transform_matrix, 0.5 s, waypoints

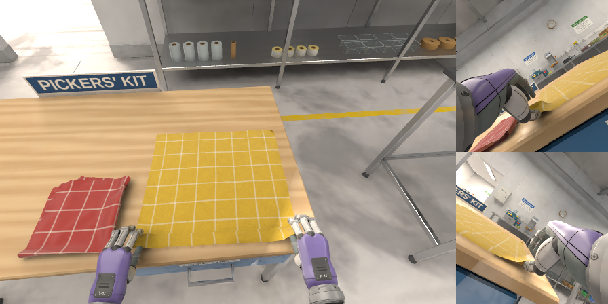R 286 -186 835, 74 -1 -67, 67 -1 74, 30, tips 15 24 124, 21 70 125, 4 69 125, -13 68 122. L 293 200 834, 74 -7 -66, -66 7 -75, 31, tips 15 -24 124, 21 -69 125, 4 -69 125, -13 -69 122. Base. Head -5 52. Camera 123 -6 1383, 61 -5 -79, -9 -100 0
right matrix: 0.013 0.669 0.743 0.286 1.000 -0.010 -0.008 -0.186 0.002 0.743 -0.669 0.835; gripper: 0.030; thumb: 0.015 0.024 0.124; index: 0.021 0.070 0.125; middle: 0.004 0.069 0.125; ring: -0.013 0.068 0.122
left matrix: -0.098 -0.661 0.744 0.293 -0.995 0.068 -0.070 0.200 -0.004 -0.747 -0.665 0.834; gripper: 0.031; thumb: 0.015 -0.024 0.124; index: 0.021 -0.069 0.125; middle: 0.004 -0.069 0.125; ring: -0.013 -0.069 0.122
base: 0.000 0.000 0.000
head: -0.086 0.908

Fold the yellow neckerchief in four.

right matrix: 0.013 0.669 0.743 0.271 1.000 -0.010 -0.008 -0.192 0.002 0.743 -0.669 0.842; gripper: 0.028; index: 0.021 0.069 0.125; ring: -0.013 0.069 0.122
left matrix: -0.098 -0.661 0.744 0.282 -0.995 0.069 -0.071 0.210 -0.004 -0.747 -0.665 0.842; gripper: 0.028; thumb: 0.015 -0.025 0.124; middle: 0.004 -0.068 0.125
head: -0.089 0.906
